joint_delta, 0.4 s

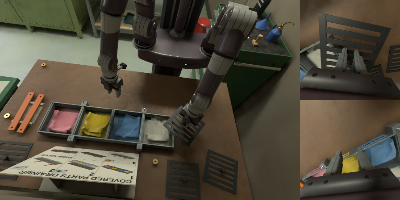R joints 25 8 44 108 0 20 -5, 328 -313 135, 0 0 -100, 34 94 0, 42. L joints -17 35 23 95 -1 27 -19, 442 76 104, 0 1 -100, 60 80 1, 19. Torso joints 810. Base. Camera 774 -138 812, -53 2 -85, -9 99 8

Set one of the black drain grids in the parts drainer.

R500500500500501500499500 L435537478444506538715492 B500500500
